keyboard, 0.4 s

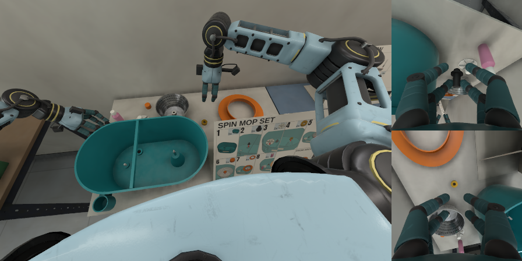R 54 400 381, -1 100 -8, -8 -8 -99, 24, tips 19 -20 131, 19 20 131, -19 24 131, -19 -24 131. L -396 481 284, 48 86 19, -40 2 92, 29, tips 19 23 131, 19 -22 131, -19 -13 133, -19 13 132. Base. Camera 611, 0 88 47, 100 0 0

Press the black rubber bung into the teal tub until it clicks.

L> d1 f48 s1 x1
